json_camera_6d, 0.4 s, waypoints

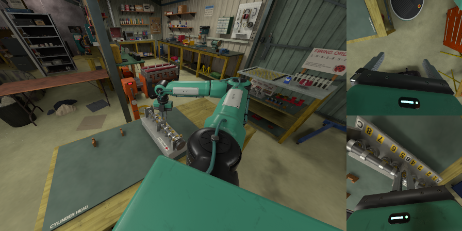R -62 12 765, 0 79 62, 99 11 -13, 11. L -419 207 -120, 0 79 62, 17 61 -78, 110. Base. Head -66 38. Camera 663, 0 -78 -62
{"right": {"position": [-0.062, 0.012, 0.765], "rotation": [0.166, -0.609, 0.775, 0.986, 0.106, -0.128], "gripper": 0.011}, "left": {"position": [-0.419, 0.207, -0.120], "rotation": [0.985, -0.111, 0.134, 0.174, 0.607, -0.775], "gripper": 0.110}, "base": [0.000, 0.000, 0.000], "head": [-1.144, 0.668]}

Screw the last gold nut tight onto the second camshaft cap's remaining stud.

{"right": {"position": [-0.061, 0.012, 0.765], "rotation": [0.855, -0.318, 0.410, 0.519, 0.533, -0.668], "gripper": 0.000}, "left": {"position": [-0.418, 0.207, -0.120], "rotation": [0.985, -0.110, 0.134, 0.173, 0.607, -0.776], "gripper": 0.110}, "base": [0.000, 0.000, 0.000], "head": [-1.142, 0.668]}
